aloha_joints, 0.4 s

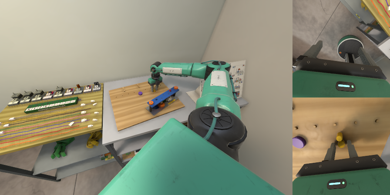R joints 75 79 -88 90 -92 77 28, 526 -589 32, 0 1 -100, -30 -96 -1, 35. L joints 111 57 -97 109 104 -97 52, 535 299 267, 0 0 -100, 0 -100 0, 110. Torso joints 637. Base. Head -46 44. Camera 112 -60 582, 50 -51 -70, -72 -70 0
[1.942, 0.999, -1.695, 1.900, 1.821, -1.685, 0.903, 1.00, 1.316, 1.376, -1.538, 1.562, -1.612, 1.352, 0.489, 0.32, 0.637, 0.000, 0.000, 0.000, -0.797, 0.767]

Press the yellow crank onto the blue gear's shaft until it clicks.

[1.942, 0.999, -1.695, 1.900, 1.821, -1.685, 0.903, 1.00, 1.307, 1.374, -1.540, 1.558, -1.614, 1.339, 0.488, 0.32, 0.638, 0.000, 0.000, 0.000, -0.797, 0.767]
